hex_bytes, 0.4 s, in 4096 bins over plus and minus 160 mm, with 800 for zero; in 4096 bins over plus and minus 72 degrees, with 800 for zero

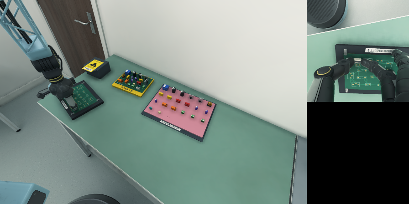R -426 634 532, 1 100 0, -67 0 75, 15, tips 0 -21 176, 30 95 176, 0 17 178, -30 95 176. Camera 674, 1 75 66, 100 -1 0

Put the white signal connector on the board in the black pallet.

7FF8007E2800800800DC780077281F8008008008008B683A800800800
